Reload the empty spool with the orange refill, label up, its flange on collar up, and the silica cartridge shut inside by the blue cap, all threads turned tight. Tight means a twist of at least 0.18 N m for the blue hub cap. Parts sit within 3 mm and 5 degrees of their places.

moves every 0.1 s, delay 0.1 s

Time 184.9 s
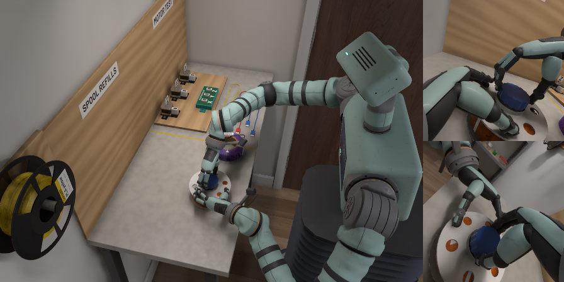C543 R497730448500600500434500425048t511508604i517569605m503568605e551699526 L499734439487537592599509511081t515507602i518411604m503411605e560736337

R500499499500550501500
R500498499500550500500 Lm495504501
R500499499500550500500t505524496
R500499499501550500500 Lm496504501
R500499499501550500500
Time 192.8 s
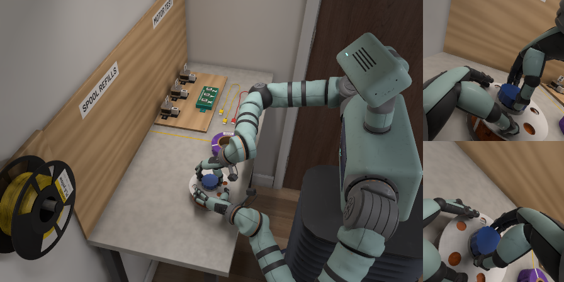C543 R497730447500600501404499527054t513505604i518572605m503572606e543693513 L499734439487537592599509511081t516507602i518411604m504410605e560736337

R501499501499454500500t500495500
R501499501500451500500i500503500m501504500
R501498501500451500500t500499500
R501499501499450500500
R501499501499450500500
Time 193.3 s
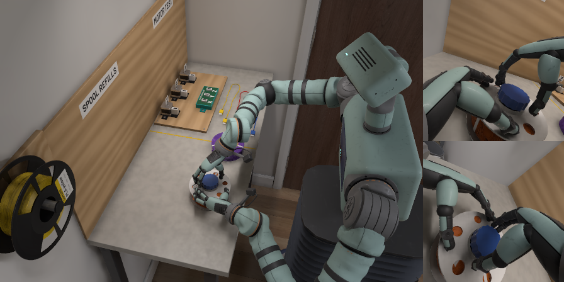C543 R497730447500600501417500444064t513500604i518578606m503578606e550698526 L499734439487537592599509511081t516507602i518411604m504410605e560736337

R500499501499451500500
R500499501500451500500e495503486 Lm495506501
R500499501500451500500
R501499500500450500500
R501499500500450500500
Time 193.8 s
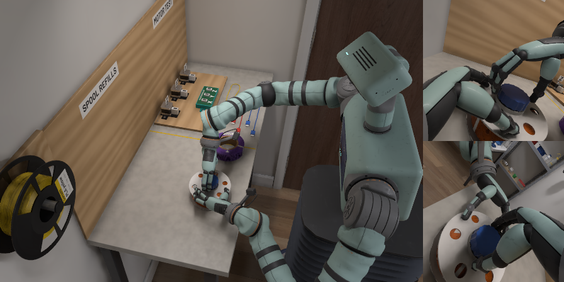C543 R497731448500600500496500400064t513500604i518578606m504578606e547697518 L499734439487537592599509511081t515507602i518411604m504410605e561736337

R501499500500450500500 Lm495506502
R501499501500451500500
R501498500500454500500
R500498500501471500500
R500499501501490501500
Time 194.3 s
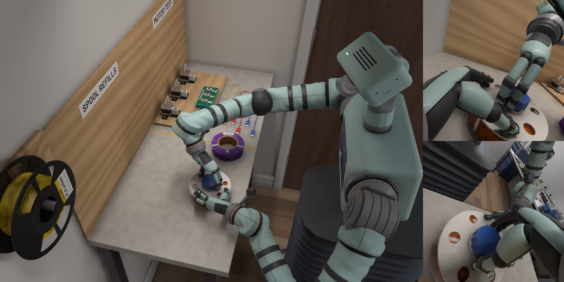C543 R497730447501600498574498433064t513500604i518578606m504578606e540689496 L499734439487537592599509511081t516507602i518411604m504411606e561736337

R501499502
Lm494505500
hold
Rt500503500i500498500m500497500
Rt500505500i500496500m500496500
Rt500505500m500496500
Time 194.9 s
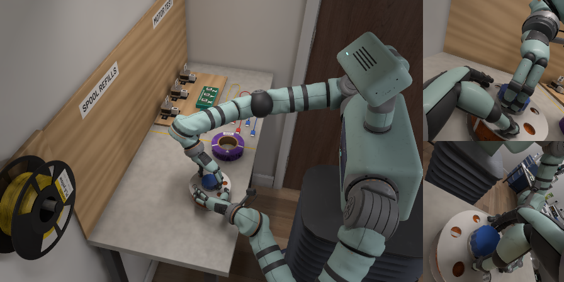C543 R497730448500600499577500436062t513502604i518577606m504577606e540689496 L499734439487537592599509511081t516507602i518411604m503410605e561736337

Rt500505500i500496500m500495500
Rt500505500i500496500m500495500
Rt500505500i500496500m500495500
Rt500499500i500500499m500495500
Rt500505500i500497500m500498499
Rt501514499i500492500m500496499
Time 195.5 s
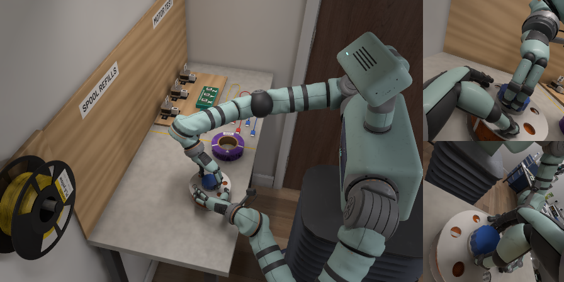C543 R497730448500600499577500436051t513507605i518572605m504570606e540689496 L499734439487537592599509511081t516507602i518411604m503410605e561736337

Rt501523497i500486499m500493498
R501499501500502500500t501523497
R501499501500513500500t501523496i499485498m500491498
R501499501500525500500t502523496
R501499501500538500500
R501499501499548500500 Lm495505500
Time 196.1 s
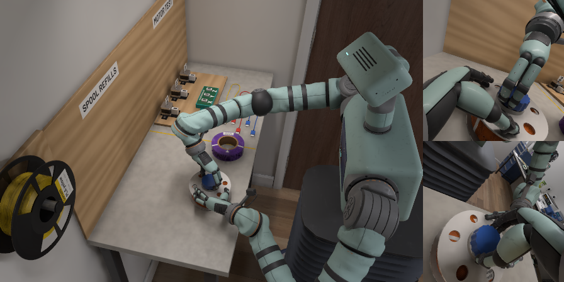C543 R497731448500600500557500418048t512509604i517570605m503570605e542693507 L499734439487537592599509511081t516507602i518411604m503410605e561736337

R501499500499551500500
R501499500499552500500
R501499500499552500500
R501499500499552500500e510500522
R501499500499551500500 Lm495505501
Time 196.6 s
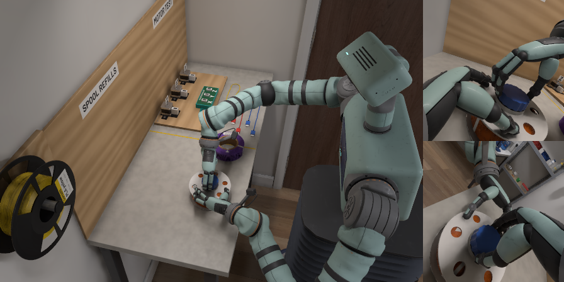C543 R497731448500600501464500407048t513509604i517571605m503570605e550697526 L499734439487537592599509511081t516507602i518411604m503410605e560736337

R501499499500551500500
R500499499500551500500
R500499499500552500500e490496482
R500499499500552500500
R500499499501552501500 Lm495505502
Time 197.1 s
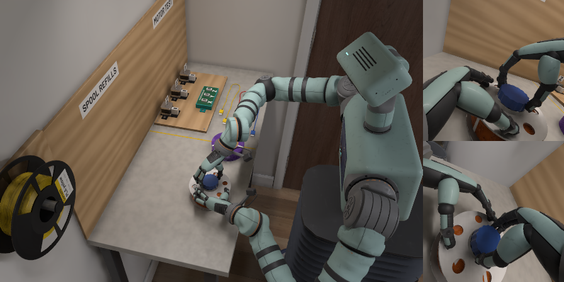C543 R497731448501600500403500477048t512509604i517571605m503570605e546693521 L499734439487537592599509511081t515507602i518411604m503410605e560736337

R500499500501552500500
R499499500501547500500
R500498500501528501500
R500498500
R500498500501501500500 Lm494505500
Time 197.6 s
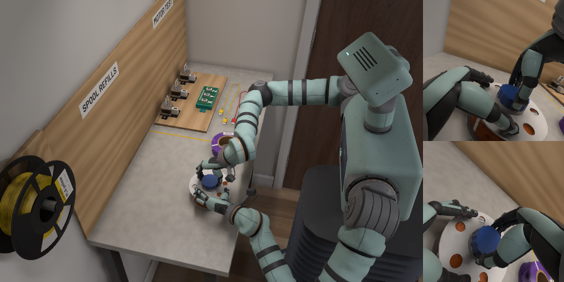C543 R497731447499600500412499548048t511509604i517570605m503570605e541688508 L499734439487537592599509511081t515507602i518411604m504410606e561736337

R500498501
hold
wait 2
Rt504521497i500487499m501492499 L501504501
R500498500500498500500t502510500i500494500m500496500
R500498500500495500500t499500500i500501500m500501500
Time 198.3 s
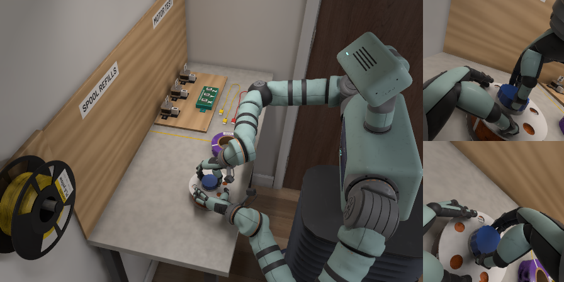C543 R497731447499600500412499548049t512509604i517570605m503570605e541688508 L499734439487537592599509511081t515507602i518411604m504410605e561736337

R501499500500490500500t500499500
R501499500500481500500t500499500i500502500m500502500 Lm494506501
R501499501500471500500t500498500i500502500m500502500
R501499501500460500500t500496500i500504500m500504500
R501499501500452500500t500493500i500506500m500507500
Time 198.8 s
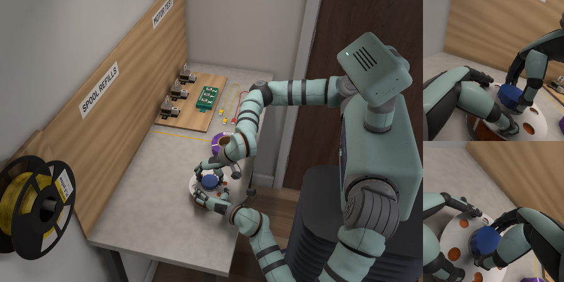C543 R497731447500600500401500513054t512506605i517573605m503573605e545693517 L499734439487537592599509511081t515506602i518411604m504410605e561736337

R501499501500449500500t501495500i500504500m500505500 Lm494507501
R501499501500448500500
R501500501499447500500t501500500m501500500
R500499502499448499500
R500499502499448499500
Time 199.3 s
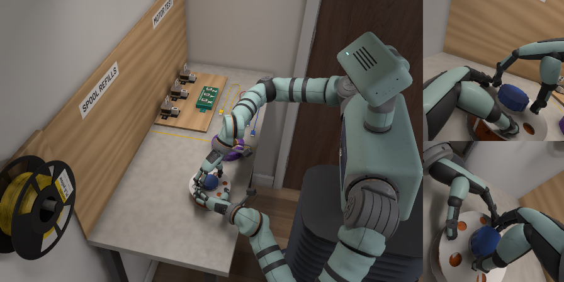C543 R497731448499600501433500426064t513501605i517578605m503578605e550696527 L499734439487537592599509511081t515507602i518411604m504410605e561736337

R500499500499448500500e493506483
R500499500499448500500
R500499500500447500500
R501499500500447500500
R501499500500451500500
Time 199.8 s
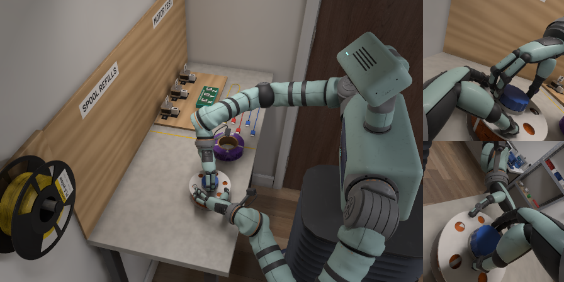C543 R497731448500600500525499403064t513501605i517578605m504578605e544695512 L499734439486537592599509511081t515507602i518411604m504410605e561736337

R501498500500470500500 Lm494507500
R501498500501489501500
R501499501501498501500
L501504501
hold
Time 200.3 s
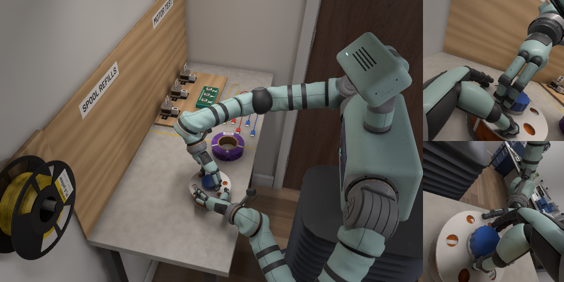C543 R497731448500600499559499419064t513501605i517578605m504578605e541692504 L499734439487537592599509511081t515507602i518411604m504411605e561736337

Rt500502500i500497500m500497500 Lm494506501
Rt500505500i500495500m500495500
Ri500495500
Rt500504500i500495500m500495500
Rt500504500i500495500m500495500 Lm493506502
Rt500504500i500495500m500495500
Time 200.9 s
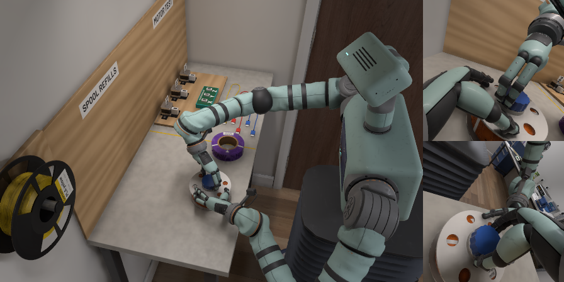C543 R497731448500600500558500419053t513506605i517571605m504571605e541692504 L499734439487537592599509511081t515507602i518411604m504411605e561736337

Rt500499500i501500500m500495500
Rt500507500i500495500m500498500
Rt501516499i500490499m500496499
Rt501524497i499485499m500494499 Lm493506500
R500499501500502500500m500493498
R501499501500512500500t501524496i500485498m500491498
R501499501500523500500i500484498 Lm493505500
R501499501500534500500
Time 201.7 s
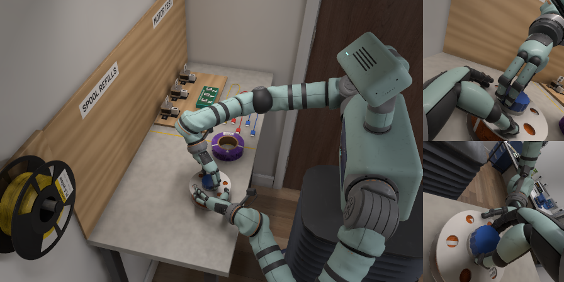C543 R497731448500600500548500412049t513508605i518570605m504569605e543694510 L499734439487537592599509511081t515507602i518411604m504411605e561736337

R501499500499542500500
R500499500499545500500
R500499500499545500500
R501499500500545500500 Lm493505501
R501499500500545500500e506496515
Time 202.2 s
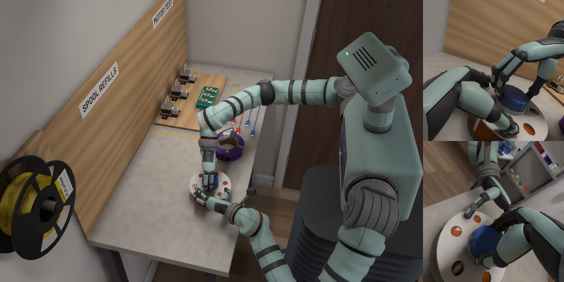C543 R497731448500600500471500404049t512508604i519569605m504569605e549695526 L499734439487537592599510511081t515507602i518411604m503410605e561736337

R501499499499545500500
R500499499499545500500
R500499499500545500500t504523497i498485498 Lt495499500
R500499499500544500500
R500499499500539500500
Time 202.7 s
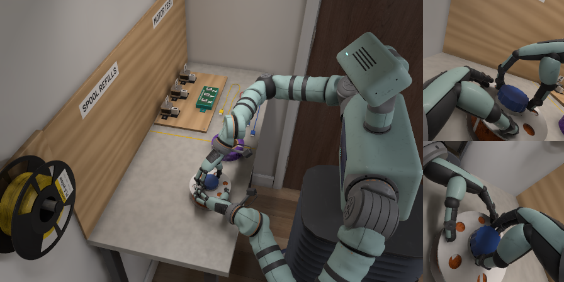C543 R497731448500600500409499459049t511508604i518569605m504569605e548692525 L499734439487537592599510511081t515507602i518411604m504411605e560736337

R500499500501533500500t506524497 Lt497499500
R499499500501526500500 Lt496499500
R499499501501520500500t511524497 Lt499499500
R500499501501512500500
Rt514525497m500494499 Lt495499500
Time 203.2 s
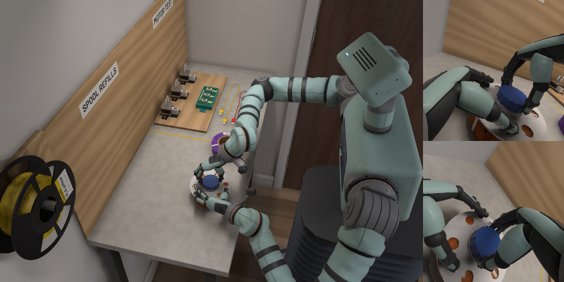C543 R497731447499600500400499507048t507507604i518568605m504568605e544689517 L499734439487537592599510510081t515506603i518411604m504411605e560736337

R499499501500502500500 Lt496500500
Lt497500500
Rt510519498i498490498m500496499 Lt495500499
Rt503506500i499497500m500499500 Lt497500499m493505500
Rt499500500i500501500m500501500 Lt495500499
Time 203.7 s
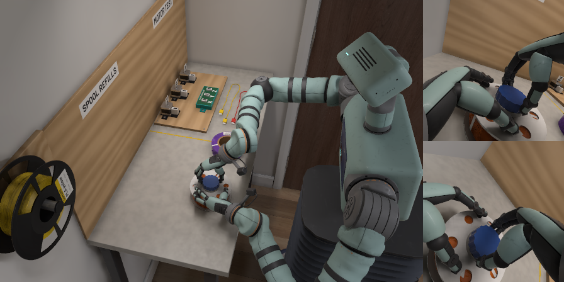C543 R497731447499600500400499508048t509507604i518568605m504567605e544689517 L499734439487537592599510510081t515506603i518411604m504410605e560736337

Rt499499500i500501500m500502500
Rt500499500i500502500m500503500 Lt495499500
Rt500498500i500503500m500503500
Rt501495500i500507500m500507500
Rt503489500i500512500m500512500
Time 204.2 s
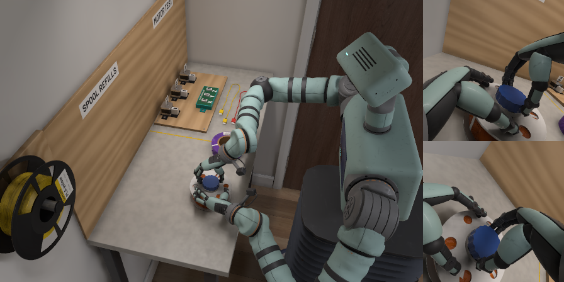C543 R497731447499600500400499509055t507503604i518571605m504571605e544689517 L499734439487537592599510510081t515506603i518411604m504410605e560736337

Rt504490500i500511500m500512500 Lt496500500
Rt504496500 Lt495499500
Ri499503500 Lt496499500
Lt499500499
R501498500 Lt495499499
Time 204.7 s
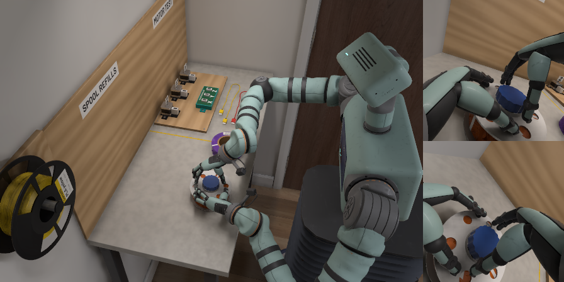C543 R497731447499600500400499509076t512495604i518584605m504583605e544689517 L499734439486537592599510511081t515506603i518411604m504410605e561736337

R501497500 Lt496500499
R500495501 Lt495499500
R501489501 Lm493506501
R503483501498498500500 L500503500
R509476504494493500500 L500501500
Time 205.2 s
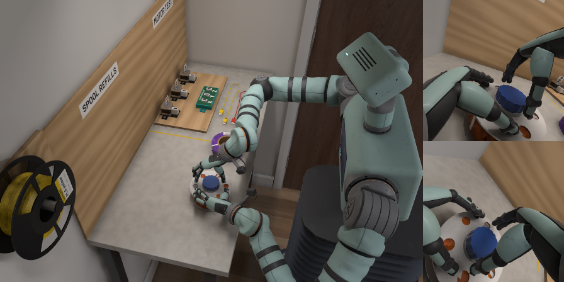C543 R497728447499600500400499509076t512495604i517584606m504583605e543687518 L499734439486537592599510511081t515507603i518411604m504410605e560736337

R515471508489488500500 L501498501
R520470510485485499500 L501491501
R523470511483483498500 L501484499t501500500e490490495
R523470511483483497500e525510534 L503476490t502503501m499501501e490484487
R522471510483483497500 L505471480t502504501m504496500e494479478
